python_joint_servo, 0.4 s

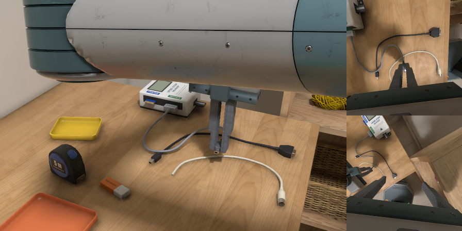R joints 103 17 -98 93 -78 85 -105, 602 -17 246, 0 0 -100, 0 -100 0, 128. L joints 81 41 -97 106 78 -79 18, 580 211 55, 2 0 -100, -75 -66 -2, 12. Torso joints 664. Camera 48 577 490, 78 -38 -50, -44 -90 1
right.servo_j([1.792, 0.297, -1.705, 1.632, -1.366, 1.492, -1.829])
right.gripper.move(0.128)
left.servo_j([1.418, 0.724, -1.698, 1.859, 1.366, -1.381, 0.316])
left.gripper.move(0.012)
torso.move(0.664)

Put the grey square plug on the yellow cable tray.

right.servo_j([1.795, 0.296, -1.703, 1.629, -1.363, 1.495, -1.830])
left.servo_j([1.542, 0.790, -1.684, 1.758, 1.417, -1.413, 0.032])
left.gripper.move(0.000)
torso.move(0.662)
